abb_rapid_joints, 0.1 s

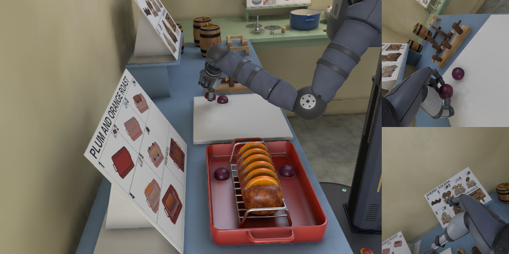R joints 38 67 -12 140 -124 59 -67, 481 -179 429, 42 84 -35, 90 -43 5, 96, tips 15 -12 123, 21 106 124, 4 106 125, -13 107 122, -28 104 102. L joints 30 22 -28 96 58 -79 -60, 540 100 50, 26 1 -97, -5 100 0, 21, tips 17 -21 107, 17 -71 108, 6 -44 67, -10 -41 61, -21 -40 55. Torso joints 766. Base. Camera 412 1250 591, 15 -85 -50, -99 -14 -6
T_ROB_R: MoveAbsJ [37.7,67.0,-11.9,140.3,-124.5,58.7,-67.0], vmax, fine, tool0;
T_ROB_R: g_MoveTo 96.0;
T_ROB_R: Set_thumb [14.9,-12.0,123.1];
T_ROB_R: Set_index [21.1,105.6,124.2];
T_ROB_R: Set_middle [3.9,106.3,125.3];
T_ROB_R: Set_ring [-12.5,106.7,121.6];
T_ROB_R: Set_little [-28.1,104.4,102.2];
T_ROB_L: MoveAbsJ [29.6,22.4,-28.1,95.7,57.8,-78.8,-60.1], vmax, fine, tool0;
T_ROB_L: g_MoveTo 21.5;
T_ROB_L: Set_thumb [16.6,-20.9,106.7];
T_ROB_L: Set_index [17.1,-71.0,108.1];
T_ROB_L: Set_middle [6.1,-43.7,67.2];
T_ROB_L: Set_ring [-9.5,-40.6,60.6];
T_ROB_L: Set_little [-21.2,-40.0,54.7];
Set_torso [766.1];
Set_base [0.0,0.0,0.0];

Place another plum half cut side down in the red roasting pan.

T_ROB_R: MoveAbsJ [37.6,67.1,-11.9,140.4,-124.5,58.7,-67.0], vmax, fine, tool0;
T_ROB_L: MoveAbsJ [22.7,28.7,-24.0,105.5,60.3,-80.0,-58.7], vmax, fine, tool0;
T_ROB_L: g_MoveTo 17.6;
T_ROB_L: Set_thumb [16.4,-22.9,105.8];
T_ROB_L: Set_index [17.6,-67.2,107.0];
T_ROB_L: Set_middle [6.1,-43.7,67.1];
T_ROB_L: Set_ring [-9.7,-39.9,60.8];
T_ROB_L: Set_little [-20.9,-40.0,54.7];
Set_base [0.1,0.0,0.0];
